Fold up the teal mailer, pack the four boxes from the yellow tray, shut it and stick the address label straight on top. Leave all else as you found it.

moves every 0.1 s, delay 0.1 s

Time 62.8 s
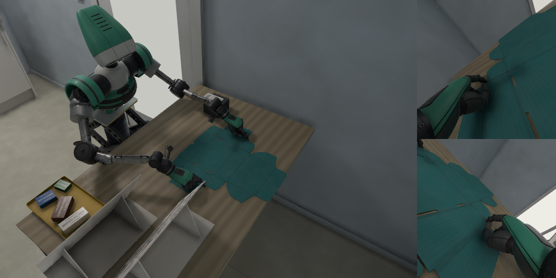C543 R468778463522597494594477473000t533578594i529610621m505541564r490538559l478537554e352740485 L530775549520598491412522543000t533422594i528389621m505460564r490462559l478463555e449751630

R474502499500498502500 L474503501501506501500
R473502498500497502500i499495501 L473503501501506502500
R471502498 L472503500501506502500i501507502
R470502498500497501500 L471503501501506502500
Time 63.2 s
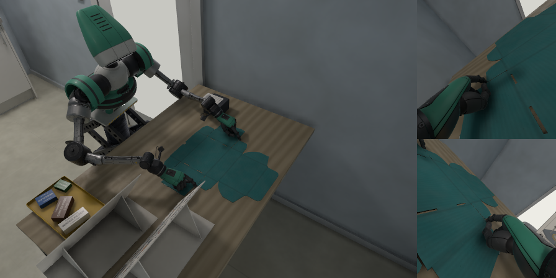C543 R458777463522597494594477476000t533578594i529610621m505541564r490538559l478537554e341738483 L521775550519598489415522548000t533422594i528390621m505460564r490462559l478463555e446756636

R472502501501497501500 L471503504501506501500e494508519
R475502504501497502500i500495502 L472503509501506501500
R478502507 L474504514501506502500
R481502509500498502500 L475503517501505502500i501506502
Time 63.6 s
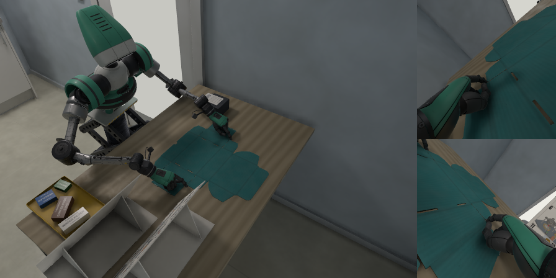C543 R448777464522597495595478479000t533578594i528610621m505541564r490538559l478537554e331734482 L510776553519597488419522554000t533422594i529390621m505460564r490462559l478463555e444760645

R483503511500497501500i500495502e483488497 L475503518501505502500
R483503511 L476503518501505502500
R484502511501498502500 L478503517501504502500
R485502511501498502500 L479503517502504501500
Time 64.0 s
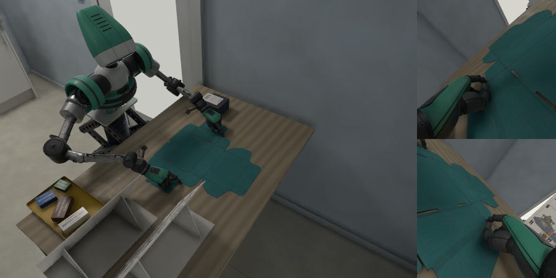C543 R441777468522598496596478481000t533578594i528610621m505541564r490538559l478537554e324729481 L500776561518597486423522559000t533422594i530390621m505460564r490462559l478463555e440763655

R486502510501498502500i501494502 L480503516502504501500
R487503509500498502500 L481503514501504501500
R492503507 L487503509
Ri501494502
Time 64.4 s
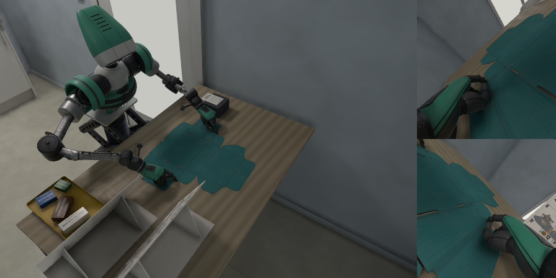C543 R437777471521598496596478483000t533578594i528610621m505541564r490538559l478537554e319726481 L494776566518597485425523562000t533422594i530390621m505460564r490462559l478463555e437763662

R499503502 Li499506503
hold
Ri502494502
Li500504502 B493498499
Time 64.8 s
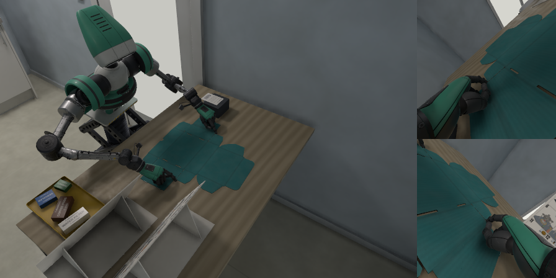C543 R437777471521598496596478483000t533578594i528610621m505541564r490538559l478537554e319726481 L494775566518597485425523562000t533422594i529391622m505460564r490462559l478463555e437763663

R500503501 B480495495
B467491492
Ri501490503 L493501500502501501500i502508502 B462489491
Ri500490503 B468490493
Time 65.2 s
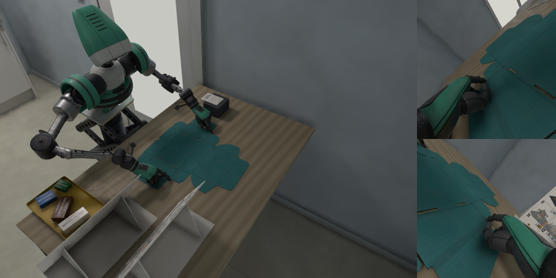C543 R420777473521598496596478481000t533578594i530609621m505541564r490538559l478537554e306726484 L480775566517597485426523564000t533422594i528391622m505460564r490462559l478463555e427763664

L499503499i502507502 B483495496
Ri499494502 Li502504501
Ri499497502
B499500500
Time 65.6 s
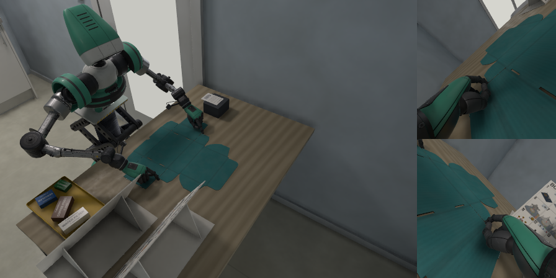C543 R418777473522598495596478481000t533578594i528604623m505541564r490538559l478537554e300725486 L478775566517597485427523564000t533422594i530394623m505460564r490462559l478463555e423763664

Li500501500 B497499500
Ri501501500 Li499500500 B497499499
Ri500498501 B497499499
Ri500498501 B496499499
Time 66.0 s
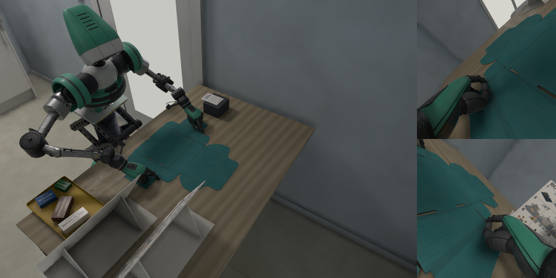C543 R416777473521598496596478480000t533578594i529610622m505541564r490538559l478537554e299726486 L476776566517597485427522564000t533422594i528390621m505460564r490462559l478463555e422763664

Ri500498501 B495498499
Ri501497501 B495498499
Ri501496501 B495498498
Li502505501 B494499498
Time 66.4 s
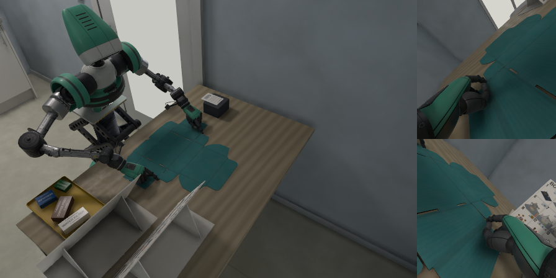C543 R414778474521598496596479480000t533578594i529613621m505541564r490538559l478537554e297726486 L474776566517598486427522564000t533422594i527389621m505460564r490462559l478463555e420763665

B493498498
Ri500494501 Li503505502 B492498499
Ri500493502 Li503506502 B492498498
Ri500492502 B492498498
